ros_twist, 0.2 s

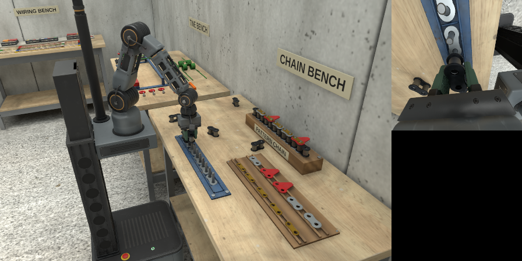R 316 -213 72, 0 0 -100, -100 0 0, 33. Base. Camera -35 -1404 770, 27 84 -47, 95 -32 -4

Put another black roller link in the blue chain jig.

twist: {linear: {x: -0.004, y: 0.003, z: -0.081}, angular: {x: 0.00, y: 0.00, z: 0.00}}
gripper: {position: 0.022}
cmd_vel: {linear: {x: 0.000, y: 0.000}, angular: {z: 0.00}}
